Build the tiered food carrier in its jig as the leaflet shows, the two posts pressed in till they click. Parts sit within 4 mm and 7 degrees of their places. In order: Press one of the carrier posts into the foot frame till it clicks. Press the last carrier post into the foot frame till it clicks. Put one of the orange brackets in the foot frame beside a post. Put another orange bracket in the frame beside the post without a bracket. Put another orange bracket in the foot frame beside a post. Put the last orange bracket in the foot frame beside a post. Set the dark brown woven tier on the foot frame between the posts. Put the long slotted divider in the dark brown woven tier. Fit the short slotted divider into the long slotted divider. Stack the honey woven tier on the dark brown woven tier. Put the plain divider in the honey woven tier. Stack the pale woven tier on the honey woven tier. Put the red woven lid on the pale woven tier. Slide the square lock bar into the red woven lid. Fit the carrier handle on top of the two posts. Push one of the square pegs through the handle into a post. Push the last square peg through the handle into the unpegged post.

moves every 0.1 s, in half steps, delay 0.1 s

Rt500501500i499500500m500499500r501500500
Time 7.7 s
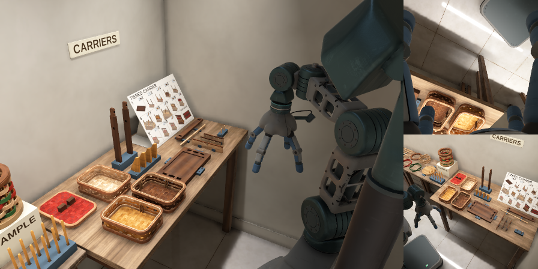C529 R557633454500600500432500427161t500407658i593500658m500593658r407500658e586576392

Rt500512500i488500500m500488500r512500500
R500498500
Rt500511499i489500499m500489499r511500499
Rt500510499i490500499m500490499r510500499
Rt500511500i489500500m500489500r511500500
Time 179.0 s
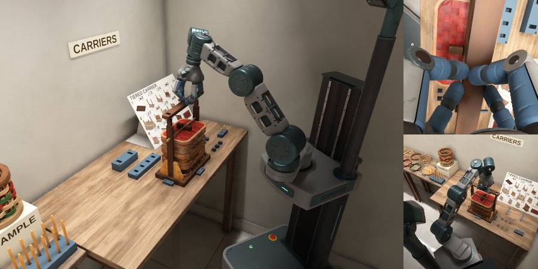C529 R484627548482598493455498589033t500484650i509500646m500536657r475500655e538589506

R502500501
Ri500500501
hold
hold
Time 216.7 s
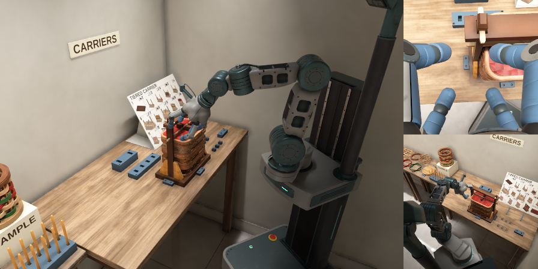C529 R483639510449581530585541533071t500454658i545500657m500545657r455500657e585572480

R571478546483498493500
R576474561487498490500e506526441
R579472569492500483500
R579472574495502481500
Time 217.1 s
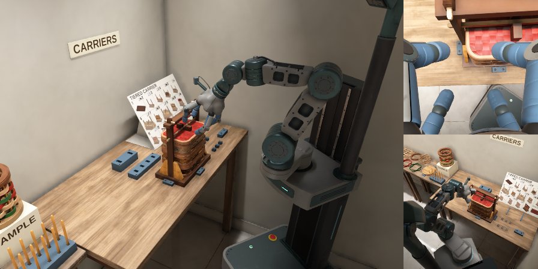C529 R498635518451585521586542530074t500453658i547500657m500546657r453500657e594577472

R574472576498502480500
R572472575500502480500
R566472568497502481500
R558474558496500485500
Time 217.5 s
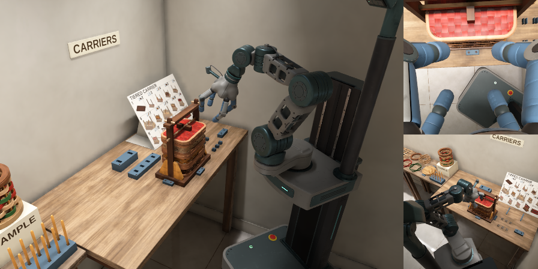C529 R514629533463591520591530529074t500453658i547500657m500547657r453500657e577579463

R542478544495500487500
R527484527494500489500
R512492512
R503498503499500497500
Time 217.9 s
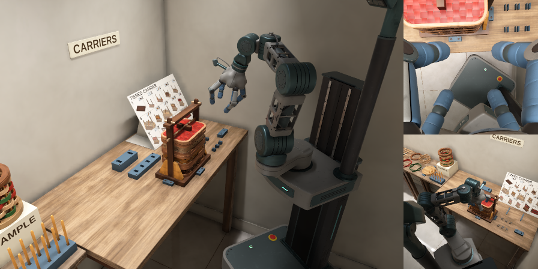C529 R524624542472595517593523528074t500453658i547500657m500547657r453500657e569574471

R500500500
hold
hold
hold
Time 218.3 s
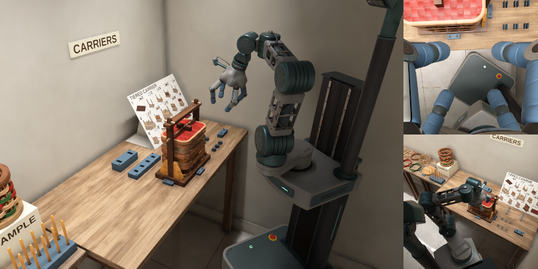C529 R524624542473595516594522528074t500453658i547500657m500547657r453500657e569573472

hold
hold
hold
hold
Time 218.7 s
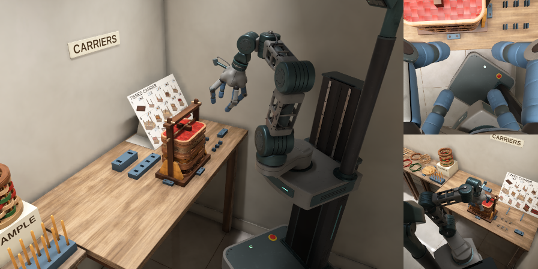C529 R524624542473595516594522528074t500453658i547500657m500547657r453500657e569573472

hold
hold
hold
hold
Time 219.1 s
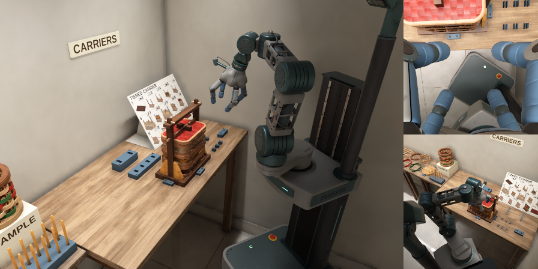C529 R524624542473595516594522528074t500453658i547500657m500547657r453500657e569573472

done
